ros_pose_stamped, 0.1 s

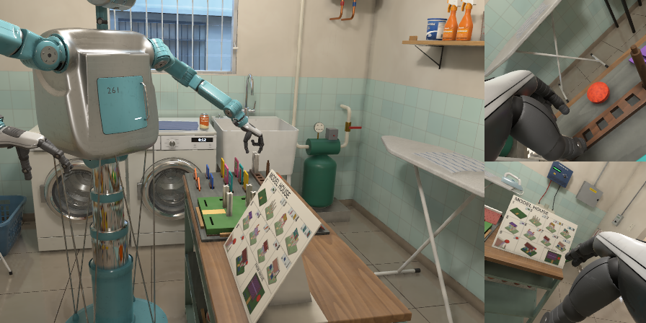R 337 -431 1129, 16 36 -92, 88 38 30, 96, tips 15 -12 123, 21 106 124, 4 106 125. L 249 652 958, -1 -1 -100, -69 -72 1, 26, tips 15 -18 124, 15 -75 125, 6 -43 74. Base. Camera 1279 -980 1450, -53 80 -27, 82 56 4
right_pose: {position: {x: 0.3371, y: -0.4312, z: 1.1289}, orientation: {x: -0.520, y: -0.830, z: -0.200, w: 0.031}}
right_gripper: {position: 0.0960}
right_thumb: {thumb_x: 0.0150, thumb_y: -0.0120, thumb_z: 0.1231}
right_index: {index_x: 0.0212, index_y: 0.1056, index_z: 0.1242}
right_middle: {middle_x: 0.0041, middle_y: 0.1063, middle_z: 0.1253}
left_pose: {position: {x: 0.2489, y: 0.6516, z: 0.9585}, orientation: {x: 0.928, y: -0.373, z: -0.001, w: 0.005}}
left_gripper: {position: 0.0259}
left_thumb: {thumb_x: 0.0148, thumb_y: -0.0183, thumb_z: 0.1244}
left_index: {index_x: 0.0150, index_y: -0.0752, index_z: 0.1254}
left_middle: {middle_x: 0.0060, middle_y: -0.0433, middle_z: 0.0740}
base: {forward: 0.0000, left: 0.0000, turn_left: 0.000}

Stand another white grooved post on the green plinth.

right_pose: {position: {x: 0.3373, y: -0.4312, z: 1.1289}, orientation: {x: -0.520, y: -0.830, z: -0.200, w: 0.031}}
left_pose: {position: {x: 0.2316, y: 0.6993, z: 0.9545}, orientation: {x: 0.928, y: -0.373, z: -0.002, w: 0.003}}
left_gripper: {position: 0.0258}
left_thumb: {thumb_x: 0.0149, thumb_y: -0.0186, thumb_z: 0.1244}
left_index: {index_x: 0.0147, index_y: -0.0756, index_z: 0.1251}
left_middle: {middle_x: 0.0058, middle_y: -0.0437, middle_z: 0.0735}
base: {forward: -0.0001, left: -0.0002, turn_left: 0.000}
